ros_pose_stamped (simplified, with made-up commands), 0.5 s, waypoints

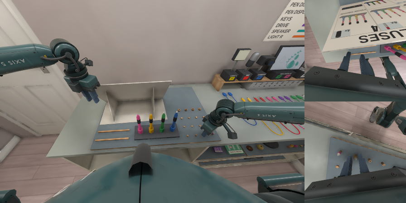R 353 -319 37, 0 0 -100, -50 87 0, 20. L 462 239 233, 1 1 -100, -36 -93 -1, 28. Base. Head -4 46. Camera 110 -6 557, 70 -5 -71, -8 -100 0
right_pose: {position: {x: 0.3530, y: -0.3188, z: 0.0372}, orientation: {x: -0.257, y: 0.967, z: -0.002, w: 0.002}}
right_gripper: {position: 0.0201}
left_pose: {position: {x: 0.4624, y: 0.2385, z: 0.2327}, orientation: {x: -0.983, y: 0.183, z: -0.004, w: 0.004}}
left_gripper: {position: 0.0284}
base: {forward: 0.0000, left: 0.0000, turn_left: 0.000}
head: {pan: -0.077, tilt: 0.795}

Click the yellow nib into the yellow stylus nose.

right_pose: {position: {x: 0.3529, y: -0.3187, z: 0.0372}, orientation: {x: -0.256, y: 0.967, z: -0.002, w: 0.002}}
right_gripper: {position: 0.0001}
left_pose: {position: {x: 0.4625, y: 0.2385, z: 0.2326}, orientation: {x: -0.983, y: 0.183, z: -0.003, w: 0.004}}
head: {pan: -0.075, tilt: 0.795}
